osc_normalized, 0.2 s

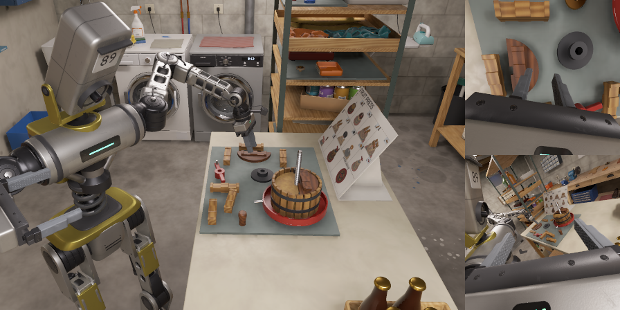R 320 -213 413, 8 99 -7, 96 -9 -25, 110. L 165 594 87, 29 10 -95, 34 -94 0, 37. Base. Camera 915 -430 836, -54 65 -53, 77 64 0

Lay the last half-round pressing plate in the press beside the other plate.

[0.000, 0.000, 0.000, 0.000, 0.000, 0.000, -1.00, -0.203, 0.058, -0.060, 0.008, 0.006, 0.229, 0.32, 0.000, 0.000, 0.000]
